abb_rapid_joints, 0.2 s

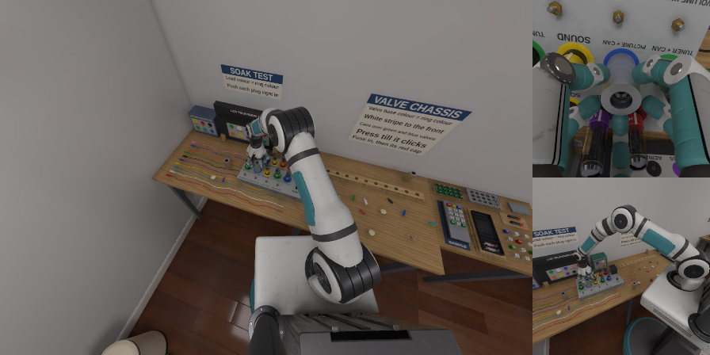R joints -21 59 76 0 45 0, 657 227 126, 0 0 -100, 93 36 0, 44, tips 0 -31 146, 29 -9 146, 18 24 146, -18 24 146, -28 -10 146. Torso joints 818. Base. Camera 14 187 951, 55 -1 -84, -2 -100 0
MoveAbsJ [-20.8,58.6,76.2,-0.1,45.2,-0.5], vmax, fine, tool0;
g_MoveTo 44.4;
Set_thumb [0.0,-30.5,145.9];
Set_index [28.7,-9.3,145.8];
Set_middle [17.9,24.3,146.1];
Set_ring [-18.2,23.8,145.9];
Set_little [-28.4,-9.7,145.7];
Set_torso [818.3];
Set_base [0.0,0.0,0.0];

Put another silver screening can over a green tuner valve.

MoveAbsJ [-20.8,55.8,77.3,-0.1,46.8,-0.5], vmax, fine, tool0;
g_MoveTo 44.7;
Set_thumb [0.0,-30.3,146.9];
Set_index [29.5,-9.3,146.8];
Set_middle [17.7,23.9,145.7];
Set_ring [-18.2,24.4,146.5];
Set_little [-29.0,-9.8,145.9];
